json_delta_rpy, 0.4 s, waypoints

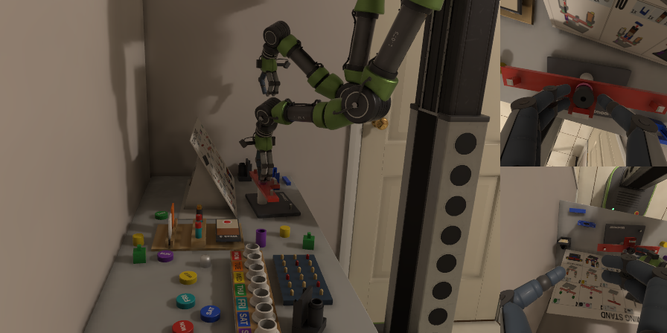R 370 -418 366, 0 0 -100, -26 97 0, 46, tips 0 -32 130, 12 31 131, -12 31 131. L 406 -191 120, -1 8 -100, 18 -98 -8, 38, tips 0 29 145, 12 -27 146, -12 -27 147. Base. Camera 586 1264 578, -9 -96 -28, -100 9 2

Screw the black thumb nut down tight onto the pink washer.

{"right": {"position": {"x": 0.3, "y": 0.1, "z": -0.1}, "thumb": {"thumb_x": 0.0, "thumb_y": -0.1, "thumb_z": 0.2}, "index": {"index_x": 0.0, "index_y": 0.1, "index_z": -0.1}, "middle": {"middle_x": 0.0, "middle_y": 0.1, "middle_z": -0.1}}, "left": {"position": {"x": -0.2, "y": -0.7, "z": -1.8}, "rotation": {"roll": -0.2, "pitch": -0.1, "yaw": 15.0}, "thumb": {"thumb_x": 0.0, "thumb_y": 0.5, "thumb_z": 0.0}, "index": {"index_x": 0.0, "index_y": 0.1, "index_z": -0.1}, "middle": {"middle_x": 0.0, "middle_y": 0.1, "middle_z": -0.1}}, "base": {"forward": 0.1, "left": 0.2, "turn_left": 0.0}}
